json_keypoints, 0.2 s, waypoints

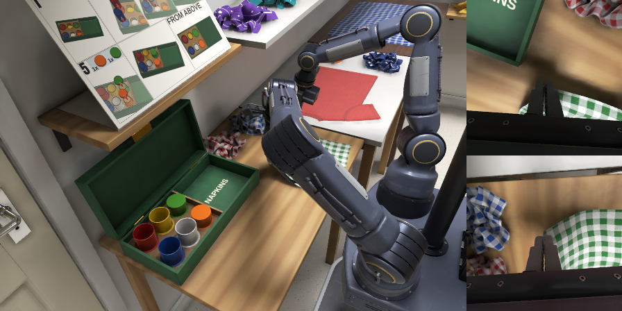R 473 -264 102, 19 0 -98, -98 -1 -19, 2. L 471 -35 101, 19 0 -98, 26 -96 5, 3. Base. Camera 93 744 802, 42 -65 -64, -87 -49 -8
{"right": {"points": [449.9, -264.9, 219.3, 483.8, -264.4, 103.7, 462.0, -264.6, 99.4]}, "left": {"points": [447.4, -34.6, 218.9, 473.7, -45.9, 101.8, 467.7, -23.8, 100.6]}, "base": [0.0, 0.0, 0.000]}

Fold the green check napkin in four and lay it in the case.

{"right": {"points": [477.4, -263.9, 203.6, 509.1, -263.7, 87.2, 484.6, -263.9, 83.1]}, "left": {"points": [474.9, -34.5, 202.7, 497.8, -47.3, 84.9, 491.0, -22.5, 83.6]}, "base": [0.0, -0.1, 0.000]}
